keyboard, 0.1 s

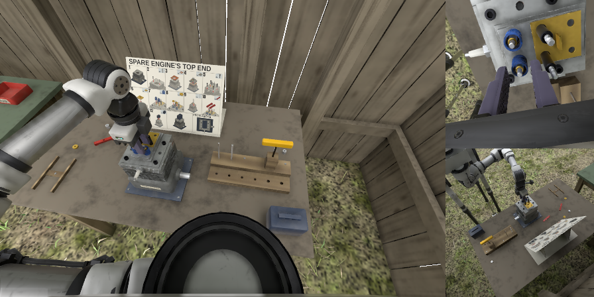R -234 458 343, -3 100 2, 16 -2 99, 27. Base. Head 0 54. Camera 695, 0 81 59, 100 0 0

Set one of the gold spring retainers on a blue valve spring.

> r14
